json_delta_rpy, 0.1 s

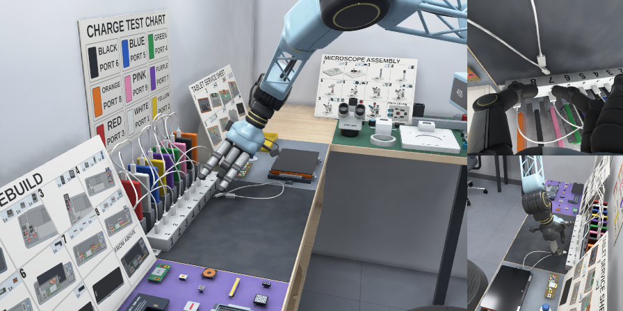R 755 -109 59, 47 11 -88, 19 96 22, 23, tips 0 -25 158, 30 125 157, 0 22 160, -30 125 157. Base. Camera 640 1054 574, 7 -93 -36, -100 -8 1

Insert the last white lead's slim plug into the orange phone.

{"arm": {"position": {"x": -6.5, "y": 2.3, "z": 1.7}, "rotation": {"roll": -1.0, "pitch": 3.0, "yaw": 0.7}, "grip": 0.16, "middle": {"middle_x": 0.0, "middle_y": 1.1, "middle_z": 0.0}}}
